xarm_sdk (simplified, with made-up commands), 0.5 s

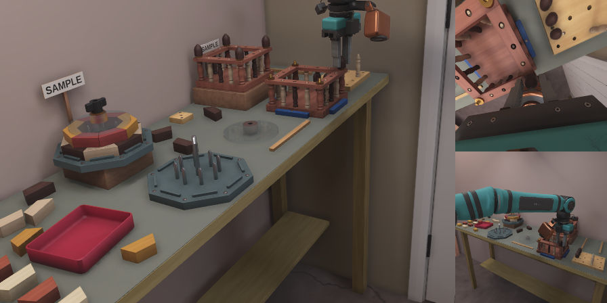R 731 -102 970, 0 0 -100, 7 -100 0, 33. Camera -127 950 1324, 73 -55 -41, -63 -77 -9
arm.set_servo_cartesian([730.8, -101.6, 969.9, -179.9, -0.1, 3.8])
arm.set_gripper_position(252)

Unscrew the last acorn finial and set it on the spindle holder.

arm.set_servo_cartesian([730.8, -101.3, 969.8, -180.0, -0.2, 68.4])
arm.set_gripper_position(0)
